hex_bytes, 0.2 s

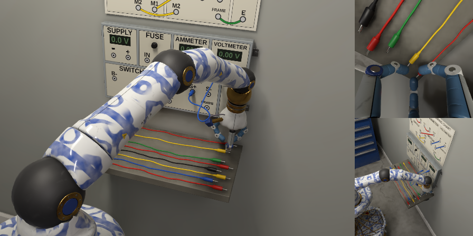R 198 597 957, -3 98 19, 9 -19 98, 22, tips 0 -19 133, 16 9 133, -16 9 133. Base. Camera 1456, 2 47 88, 100 -5 0

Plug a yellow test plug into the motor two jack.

87C80E8607F481382FD86800800800800800800800800800800800800
